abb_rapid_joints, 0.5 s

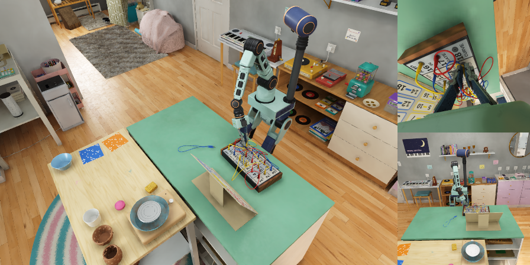R joints -2 25 7 135 65 26 48, 387 177 91, 9 46 -89, -98 19 0, 8. Torso joints 346. Base. Camera 1296 1012 1342, -40 -61 -68, -81 59 -6
MoveAbsJ [-2.0,24.7,7.1,134.6,65.3,25.7,48.1], vmax, fine, tool0;
g_MoveTo 7.7;
Set_torso [345.6];
Set_base [0.0,0.0,0.0];

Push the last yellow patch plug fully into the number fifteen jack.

MoveAbsJ [-2.0,24.3,6.9,134.6,65.0,26.0,48.5], vmax, fine, tool0;
g_MoveTo 0.0;
Set_base [0.0,0.1,0.0];
